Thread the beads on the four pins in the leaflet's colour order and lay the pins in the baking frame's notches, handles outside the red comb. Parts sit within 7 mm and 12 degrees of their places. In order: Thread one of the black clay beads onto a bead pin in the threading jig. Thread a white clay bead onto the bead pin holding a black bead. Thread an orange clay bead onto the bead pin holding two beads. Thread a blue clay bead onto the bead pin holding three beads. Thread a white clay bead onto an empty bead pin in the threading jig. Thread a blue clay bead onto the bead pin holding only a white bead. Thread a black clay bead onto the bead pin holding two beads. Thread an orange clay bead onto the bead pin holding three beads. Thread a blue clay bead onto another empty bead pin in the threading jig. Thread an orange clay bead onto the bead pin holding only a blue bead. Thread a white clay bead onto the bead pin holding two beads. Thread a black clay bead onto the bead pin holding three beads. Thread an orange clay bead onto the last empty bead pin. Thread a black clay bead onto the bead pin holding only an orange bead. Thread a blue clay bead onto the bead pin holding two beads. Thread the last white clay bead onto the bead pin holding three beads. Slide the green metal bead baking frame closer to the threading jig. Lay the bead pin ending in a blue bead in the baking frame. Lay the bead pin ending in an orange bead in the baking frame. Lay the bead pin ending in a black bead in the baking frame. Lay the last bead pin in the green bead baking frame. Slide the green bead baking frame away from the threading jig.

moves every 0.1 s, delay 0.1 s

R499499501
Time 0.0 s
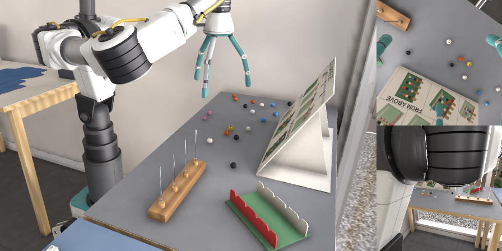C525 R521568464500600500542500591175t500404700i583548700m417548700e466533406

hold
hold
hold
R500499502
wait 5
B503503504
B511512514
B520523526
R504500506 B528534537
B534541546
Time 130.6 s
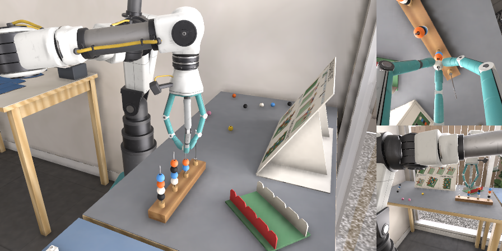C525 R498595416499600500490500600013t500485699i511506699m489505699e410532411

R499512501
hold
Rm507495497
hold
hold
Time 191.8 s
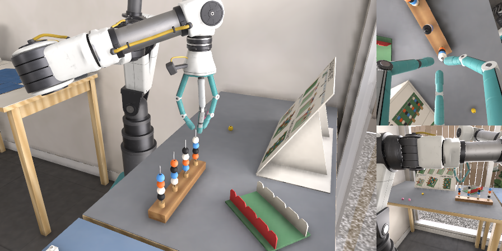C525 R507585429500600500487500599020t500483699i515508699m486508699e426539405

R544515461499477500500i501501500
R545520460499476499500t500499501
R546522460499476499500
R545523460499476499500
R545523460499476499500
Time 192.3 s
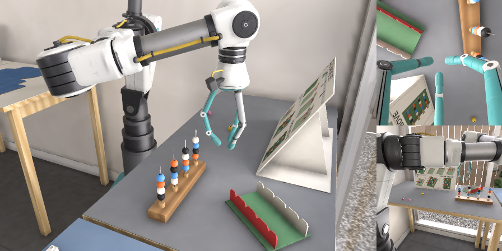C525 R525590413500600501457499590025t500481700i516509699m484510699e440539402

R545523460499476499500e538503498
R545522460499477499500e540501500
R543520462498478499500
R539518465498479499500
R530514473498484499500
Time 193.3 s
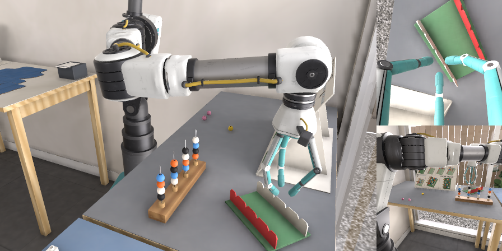C525 R553605388499600501419499558025t500481700i516509699m484510699e466541403

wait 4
R500498502
hold
hold
R499502501t500505500i496498501m503498501
R499507501
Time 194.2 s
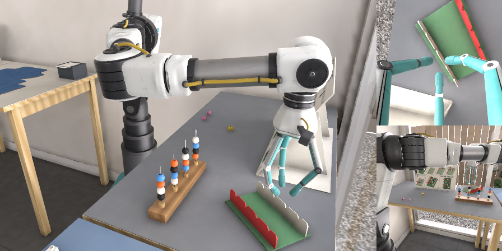C525 R554605388500600500419500558025t500481700i516509699m484510699e466541403

R499512501i496498500m504498500
R499515501499499499500t500504499i495497498m505497498
R499515501t500501500i499500500m501499500
R498512501t500499500
R499507501500500500500
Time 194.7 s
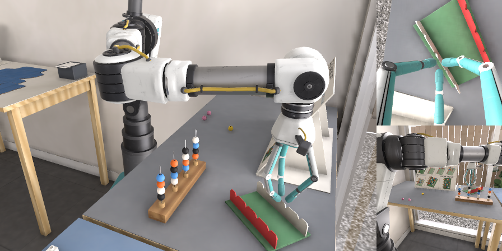C525 R554610387500600500418500558013t500488699i511506699m488507699e465542403

Ri501500500
hold
R499499502
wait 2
Rt500505500i495497500m505497500
hold
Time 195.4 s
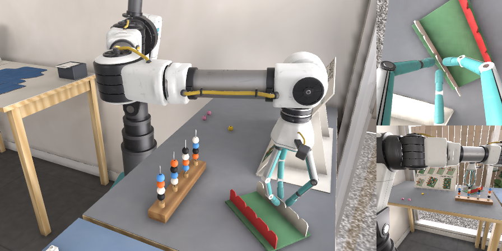C525 R554612388500600500418500558015t500486699i512507700m488507700e465543403

Rt500505500i495497500m505497500
Rt500505500i499500500m505497500
Rt500505500i499500499m505497500
Rt500505500
Rt500504498i491495497m507496497
Rt500508495i485491494m513493493
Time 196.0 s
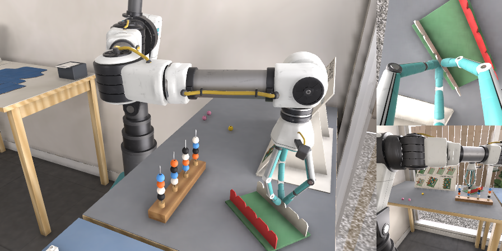C525 R554612388500600500418500558000t500495699i508505700m495503700e465543403

hold
Rt500508497m512493494
hold
R498498501
R496499500500499500500
R491499500500496500500
R483499498500491500500
R474499496500484500500
R467499494500479500500
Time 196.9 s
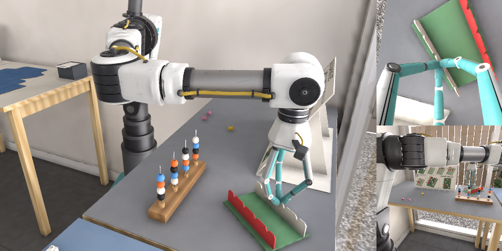C525 R551612387500600500416500554000t500495699i507503699m495502699e462543402

R463498493500476500500t500509497i486492494
R462498493500476500500
R462498493500476500500t500508497i487493495
R462498493500475500500
R462498492500475500500
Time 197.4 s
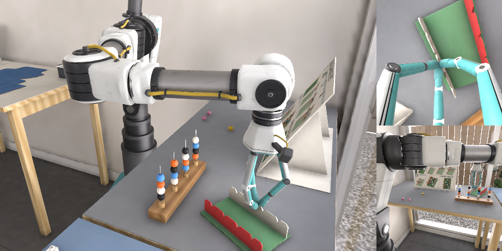C525 R537612384500600500403500525000t500495699i506504699m495501699e448542402

R465498493500477500500
R471498494500481500500
R479498497500487500500
hold
hold
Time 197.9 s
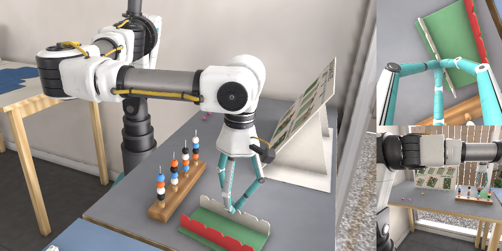C525 R524612381501600500400501495000t500495699i506504700m495501699e436540403

R498498501500499501500
hold
hold
R499498502500496500500
R498498502500493500500
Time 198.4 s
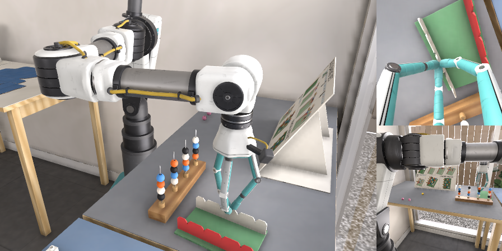C525 R523612381500600500400500492000t500495699i506504700m495501699e435540403

R497498502500491500500
R497498502500491500500
R498498502500493500500
hold
hold
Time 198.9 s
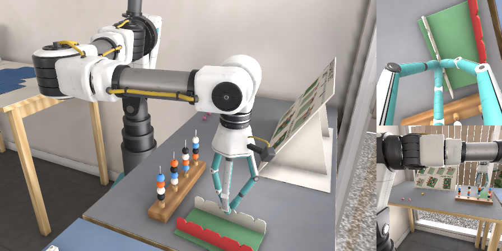C525 R522612381500600500402500481000t500495699i506504700m495501699e435540403

hold
hold
R496498502
R494498503
R494498503
hold
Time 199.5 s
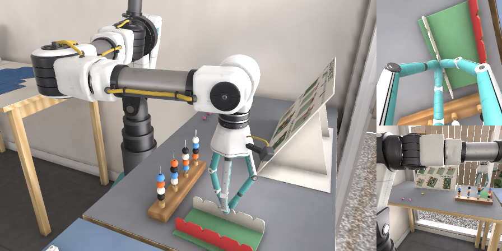C525 R521612381500600500402500480000t500495699i506504700m495501699e434540403

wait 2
Rt500504498i494496497m506497497
Rt500499500i499500500m500499500
Ri501500500m499500500
Rt500499500i501501500m499501500
Rt500498500i502501500m498502500
R499498501t500498500i502501500m498502500
Rt500495500i504502500m494504500
Rm496504500
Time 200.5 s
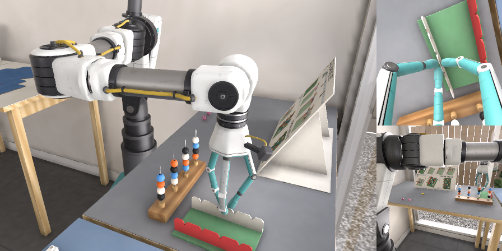C525 R521612382500600500402500480007t500491699i510506700m491503700e434540403

hold
Rt500499501
R499495502
R498490502
R494480502500502499500
R486468503500505499500
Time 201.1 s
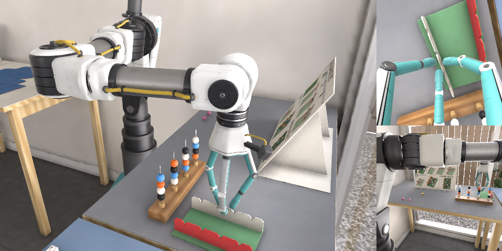C525 R521611382500600500402500480015t500487700i512507700m488507700e433540403

R473458505500510500500
R459455507500515500500e470499507
R449455508500519500500
R443457509500521500500
R441462509501521500500
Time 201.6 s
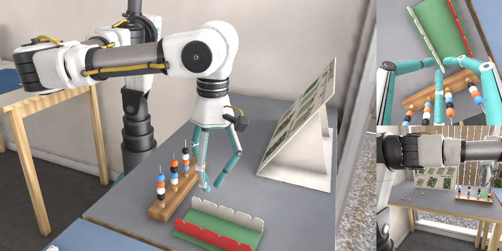C525 R509596383501600500400501495015t500487700i512507700m488507700e423539406

R443467509501520501500e454486520
R451475508501517501500e458478521
R462483507500513501500e468473519
R476490505500508501500e479478514
hold
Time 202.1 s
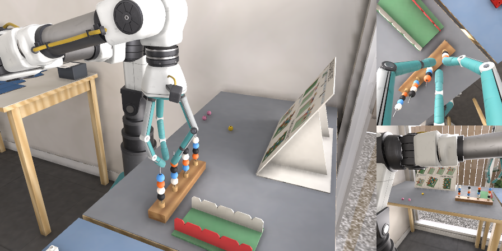C525 R487584386501600500402501522015t500487700i513507700m488507700e404533414

hold
R498498501
hold
hold
R499502501i499499500m501500500
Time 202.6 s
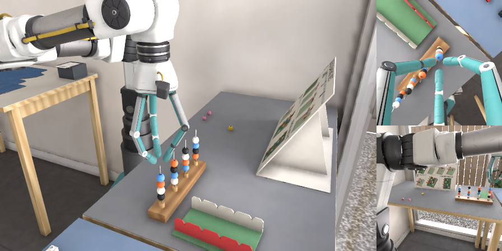C525 R484583386500600500403500525015t500487700i513507700m488507700e402530416

R499506501
R499511502
R499513502
R499513502
R499510501
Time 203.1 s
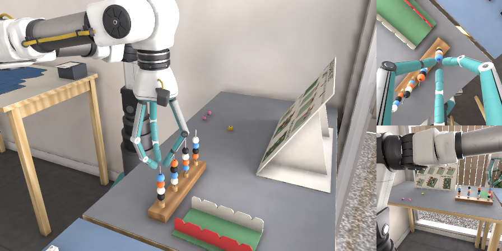C525 R484587387500600500403500525014t500487700i512506700m489507700e401530416

R500506501
hold
hold
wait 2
Rt500506500i495497500m505497500
hold
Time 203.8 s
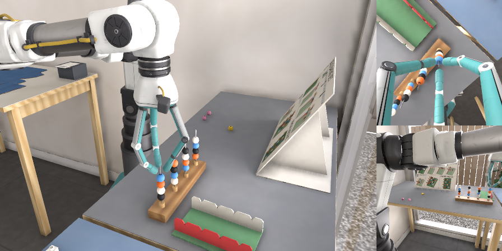C525 R484589387500600500403500525014t500487700i512506700m489507700e401530416

Rt500506500i494497500m505497500
Rt500506500i494497500m505497500
R499497501t500502499i497499499m502499499
R499496501t500503498i496498497m504498498
R499494501t500502498
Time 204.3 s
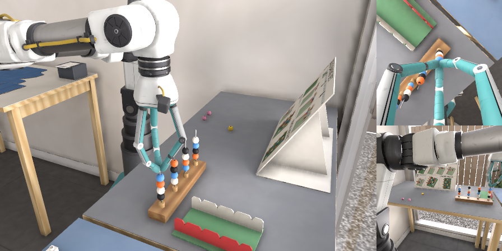C525 R484589387500600500403500525000t500494700i505503701m494504700e401530416

R499493502i497498498
R499494502i497498499
hold
R500497501
hold
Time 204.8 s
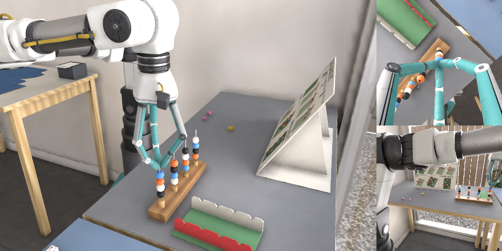C525 R484587387500600500403500525000t500494699i506503699m494504699e401529416

hold
hold
R499492501
R500486501
R505482500495498503500
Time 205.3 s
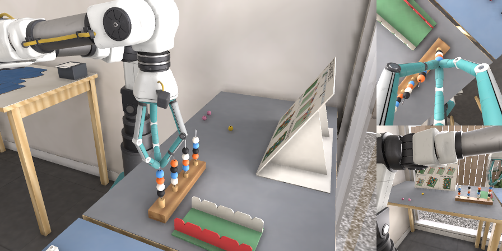C525 R484586386500600500403500525000t500494699i506503699m494504699e401529416

R511484499490496507500e520486491
R518490498485494511500e527478489
R520497498483492513500e532474489
R522502498481491514500e536477488
R522504497481491514500e539481488
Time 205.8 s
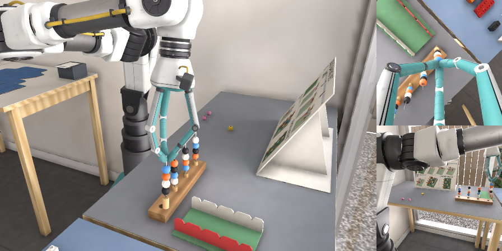C525 R489582384488598483402492519000t500494699i506503699m494504699e409523413

R522505497481491514500e540485488
R522506497481491513500e542489489
R521506497480492513500e543494489
R521506497481492513500e543500489
R518506497483493512500e538501491
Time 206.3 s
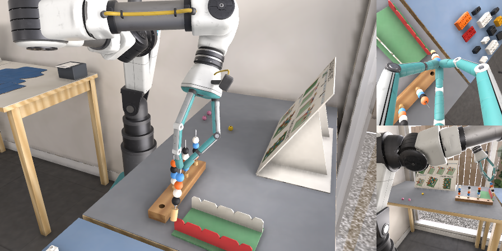C525 R497584380473585455404476511000t500494699i506503699m494504699e426517408

R514505498487494509500e530501494
R508503499492496506500e518499497
Re509498499
R501499501498499501500
hold
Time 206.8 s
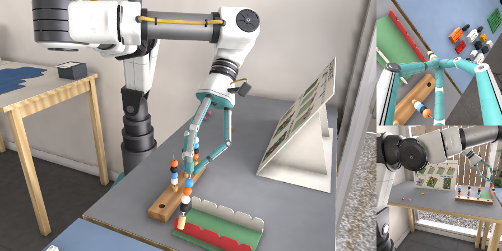C525 R502585378468575442406467509000t500494699i506503700m494504699e438517406

hold
hold
R499505501e501495501
R499511501500499500500e503489503
R499519504e507487503
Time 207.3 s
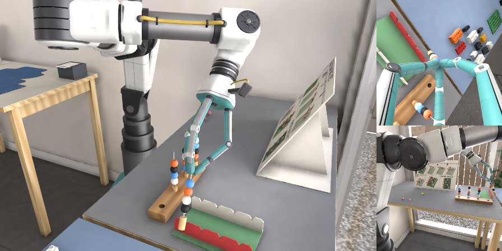C525 R502586378468574441406467509000t500494699i506503700m494504699e438516406

R502524508e511489502
R506525514e519492501
R510523520499500500500e526493500
R512522523497500501500e536489502
R512523524496500502500e544487504
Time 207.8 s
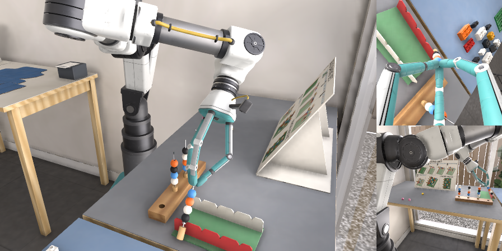C525 R504596382468574440406466509000t500494699i506503699m495504699e444511407

R512527523495500503500e549490505
R511528521494500503500e550497505
R509527517495499503500
R505523513495499502500
R503519509
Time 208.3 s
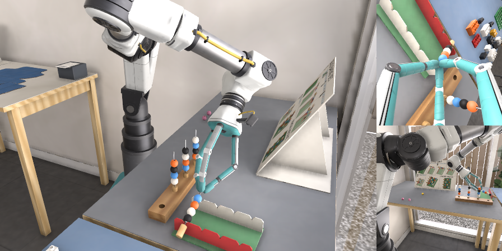C525 R508606390464567435408462512000t500494699i506503699m494504700e464507409

R501515506498500501500
R501512504
R500509503
hold
Rt500502500i496499499m504497498
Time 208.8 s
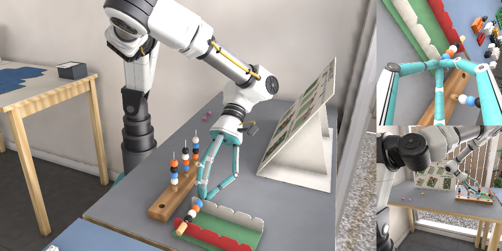C525 R509613391463564433409461513000t500494699i506503699m494504700e473508410

R500499502500500499500
hold
hold
hold
R500498502t500501499i499500499m502498499
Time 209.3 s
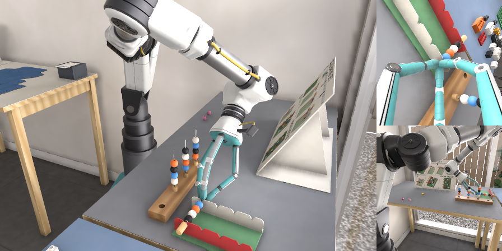C525 R509613392464565433408462512000t500493700i505503699m494504700e473509410

R501498504t500501500i501500500m500500501
R501495505t500499500m499501500
R502491506t500498500i501501500m499501499
R500480505502501499500t500497500i502501500m498501499
R497469503504502497500t500495500i504503500m495502500
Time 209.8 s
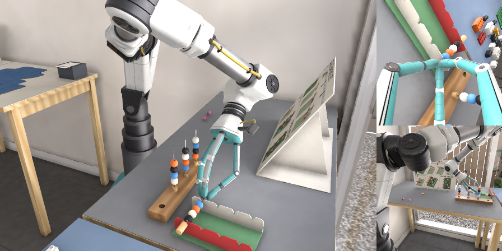C525 R510611393464565433408462512004t500491700i506504699m493505699e474508411

R492463502508503494500i504502500
R489463502512505491500m498501500
R488467502514506490500
R488472503515506489500e442515494
R488474503515505489500e448503501
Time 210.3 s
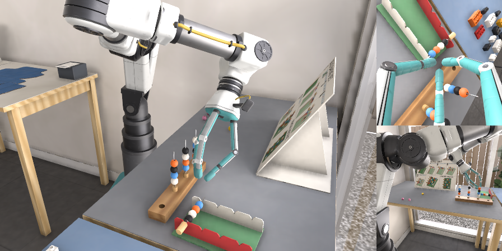C525 R507599394468577445405470513013t500487700i511506699m489507700e454509407

R487473504515505489500e452487509
R485473504516506489500e452482513
R483474504516507488500e450482516
R481475504517508487500
R479477504518508487500
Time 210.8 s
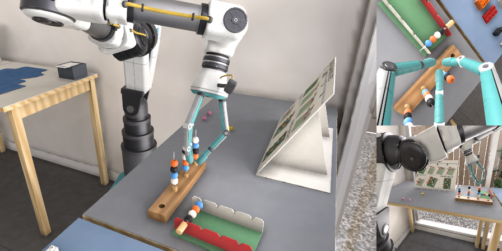C525 R502590397479592467403483515013t500487700i511506699m489507699e432505411

R478480504518507487500
R476484505518507487500
R476487506517507487500
R479491506514506489500
R484495505510504492500
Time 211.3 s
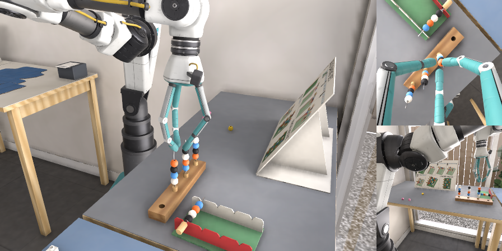C525 R494583400495600493403497523013t500487700i511506699m489507699e411502419

R491498503506502495500
R495498502503501498500
hold
hold
hold
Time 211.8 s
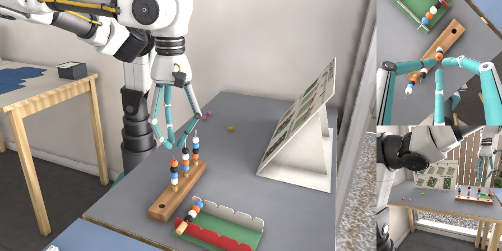C525 R491583401501600500403500526013t500487700i511506699m489507699e404503423

R499503501
R499506501500500501500
R499511502
R500513502
R500513502
R499510501
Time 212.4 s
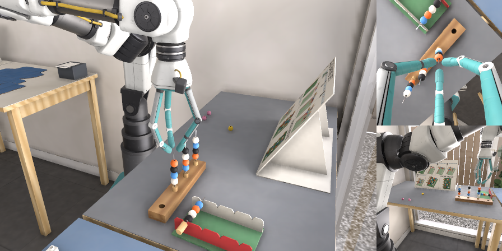C525 R491586401500600500403499526013t500487700i511506699m489507699e404504422

R499506501
hold
hold
hold
Rt500504500i498499500m502498500
Rt500506500i496498500m504497500
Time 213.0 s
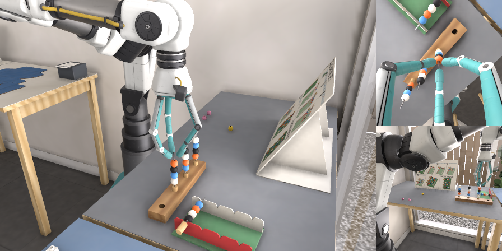C525 R491589401500600500403499526013t500487700i511506699m489507699e405504422

Rt500506500i496498500m504497500
Rt500506500i496498500m504498500
Rt500505500i496498500m504498500
R499497501i496497500m505497500
R499495501t500503498i496497498m504497498
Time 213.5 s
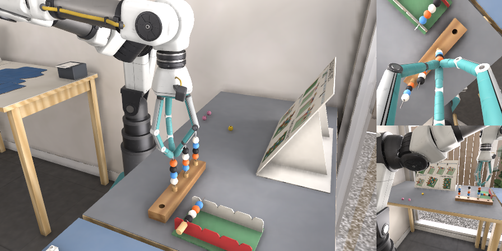C525 R491589401500600500403499526000t500495700i506504700m494504700e405504422

R500494501t500503498
R500493501i496498498m504499498
Ri496499498
R499496502
hold
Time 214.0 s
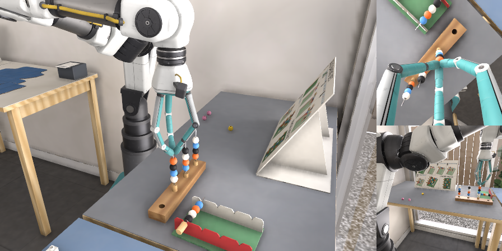C525 R491587401499600500403499525000t500496699i506503700m494503700e405504422

hold
hold
R500493501
R500487500499500500500
R503480497497499502500
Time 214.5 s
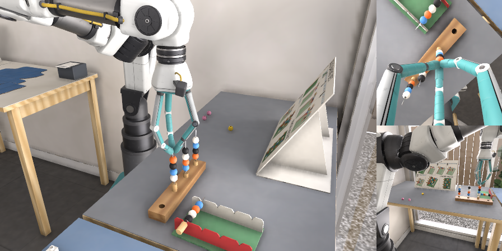C525 R491586401500600500403499525000t500496699i506504699m494504700e404504422

R507476492494497504500
R515478485490495507500
R520482479486494510500
R524487476484493512500
R524491474483492513500e547499481
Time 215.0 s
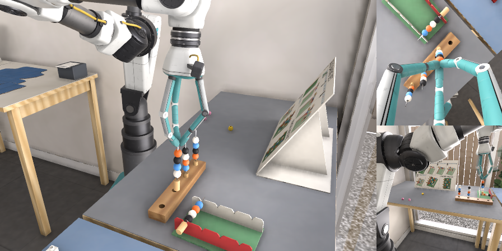C525 R495578395491599488402494520000t500496699i506504699m494504700e412501420

R524495473482492512500
R524499473482492512500
R524503473482492512500
R524508474482492512500
R522514477482492512500
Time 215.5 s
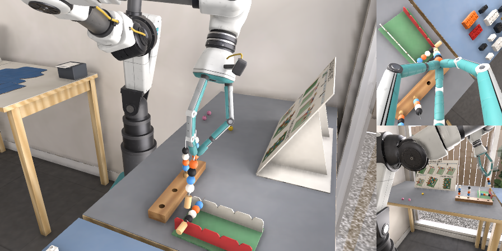C525 R505577381476590463403480513000t500496699i506504699m494504700e431499413

R518519481483492512500
R512520488485493510500
R507518494489494507500
R503511499493496504500
hold
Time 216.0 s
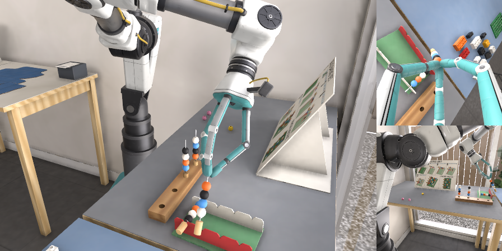C525 R511584373468576443406467509000t500496699i506504699m494504700e449496413

R499501502499499500500
hold
R499499501
hold
R499501501
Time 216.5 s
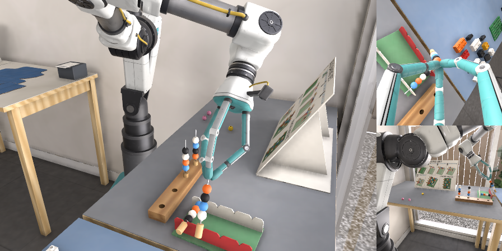C525 R511585373468574441406467508000t500496699i506504699m494504700e451496413

R498507502
R498515505
R500523508500501500500
R503526513
R507524518
